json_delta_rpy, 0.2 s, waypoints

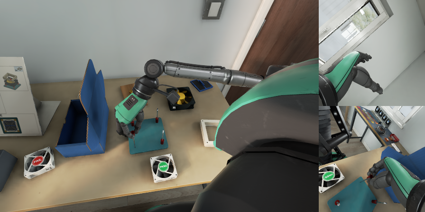R 348 -168 121, -7 3 -100, 0 100 3, 5, tips 15 36 125, 24 55 126, 6 56 125, -10 43 57, -21 41 52. L 406 436 742, 99 -7 15, -3 -96 -27, 96, tips 15 12 123, 21 -106 124, 4 -106 125, -13 -107 122, -28 -104 102. Base. Head -39 46. Camera 88 -51 566, 50 -44 -75, -63 -78 4

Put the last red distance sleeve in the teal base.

{"right": {"position": {"x": 0.6, "y": -0.4, "z": -14.5}, "grip": 0.00, "thumb": {"thumb_x": 1.0, "thumb_y": 8.1, "thumb_z": -3.0}, "index": {"index_x": -0.2, "index_y": -2.0, "index_z": -0.6}, "middle": {"middle_x": 0.0, "middle_y": -4.7, "middle_z": -1.7}, "ring": {"ring_x": 0.1, "ring_y": -0.3, "ring_z": -0.3}, "little": {"little_x": -0.1, "little_y": 0.1, "little_z": -0.4}}, "left": {"position": {"x": 0.8, "y": 0.3, "z": -0.4}, "rotation": {"roll": 0.2, "pitch": -0.3, "yaw": 0.1}}, "base": {"forward": 0.2, "left": -0.2, "turn_left": 0.0}}
